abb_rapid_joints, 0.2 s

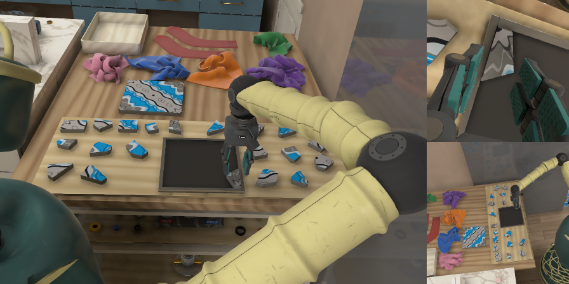R joints 129 28 58 108 121 71 22, 672 -33 888, 1 1 -100, -68 73 1, 43. Torso joints 421. Base. Camera -63 -492 1615, 64 47 -60, 63 -77 6
MoveAbsJ [129.3,28.2,58.4,108.1,120.7,70.8,22.1], vmax, fine, tool0;
g_MoveTo 43.4;
Set_torso [420.8];
Set_base [0.0,0.0,0.0];

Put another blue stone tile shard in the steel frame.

MoveAbsJ [127.2,26.1,59.9,102.5,121.2,72.8,15.0], vmax, fine, tool0;
g_MoveTo 74.4;
